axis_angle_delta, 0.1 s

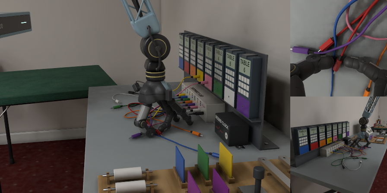R 691 -167 3, 0 0 -100, 73 68 0, 18, tips 0 -21 156, 30 122 159, 0 20 160, -30 125 157. Base. Camera 705 -1193 411, -5 96 -27, 100 4 -3

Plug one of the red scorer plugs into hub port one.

position: 0.1 0.1 -0.3; rotation: 0.73 -0.68 0.11 0.2; gripper: 1.8; thumb: 0.0 -0.1 0.2; index: 0.0 0.3 -0.3; middle: 0.0 0.0 0.0; ring: 0.0 0.0 0.0
base: 0.0 0.0 0.0
